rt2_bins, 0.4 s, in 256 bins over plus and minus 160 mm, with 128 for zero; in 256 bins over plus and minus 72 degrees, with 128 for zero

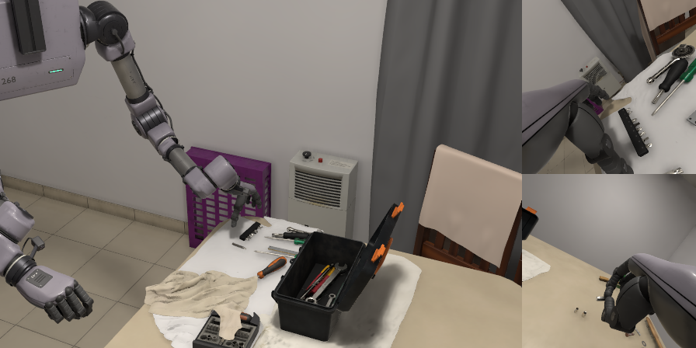R 727 -154 285, 33 31 -89, 83 36 44, 0, tips 15 38 108, 21 49 110, 5 44 67, -12 41 60, -27 39 55. L 291 508 66, 0 0 -100, 42 -91 0, 96, tips 15 18 120, 27 -111 121, 5 -112 122, -17 -112 119, -41 -106 101. Base. Camera 1764 -435 1168, -73 49 -48, 56 83 0

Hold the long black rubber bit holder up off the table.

0 128 128 128 128 128 128 255 128 128 128 128 128 128 128 128 128 128 128 128 128 128 128 134 132 109 128 128 128 0 128 128 128 128 128 128 128 128 128 128 128 128 128 128 128 128 128 128
